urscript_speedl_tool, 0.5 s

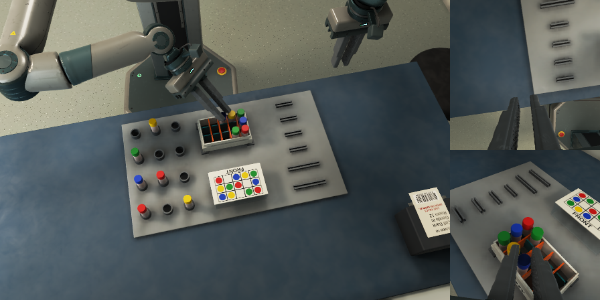R -10 904 533, 60 70 -39, -55 1 -84, 19. L 289 778 611, 0 100 0, -98 0 -20, 17. Base. Camera 1791, 0 91 42, 100 0 0

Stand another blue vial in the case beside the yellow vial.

speedl(in_tool([0.000, 0.001, 0.000, 0.00, 0.00, 0.00]), a=5) # right
rq_move(197) # right
speedl(in_tool([0.000, 0.000, 0.000, 0.00, 0.00, 0.00]), a=5) # left
rq_move(221) # left
set_base([0.000, 0.000, 0.000])
